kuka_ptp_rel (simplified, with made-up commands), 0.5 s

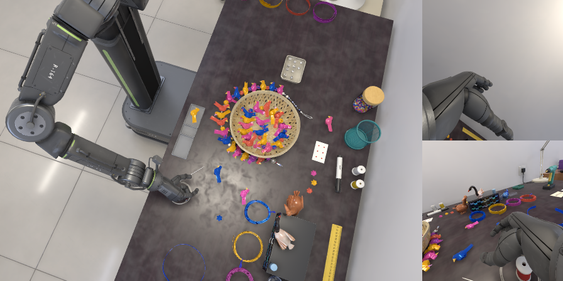R joints -44 63 1 90 51 12 75, 371 -480 828, 53 56 -64, 73 -69 0, 23, tips 13 15 105, 13 63 106, 5 37 62, -8 34 56, -18 33 50. L joints 52 16 -45 132 6 -68 137, 478 -66 1326, 33 -94 12, -94 -33 4, 81, tips 13 10 103, 18 -89 104, 3 -89 105, -11 -90 102, -24 -88 86. Torso joints 799. Camera 463 -578 1756, -8 27 -96, 95 32 1

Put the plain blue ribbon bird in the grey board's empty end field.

R: PTP_REL {A1 37.45, A2 4.85, A3 -38.82, A4 -16.53, A5 -32.21, A6 16.15, A7 29.83}
L: PTP_REL {A1 0.01, A2 -0.04, A3 -0.03, A4 0.14, A5 -0.06, A6 -0.14, A7 0.01}
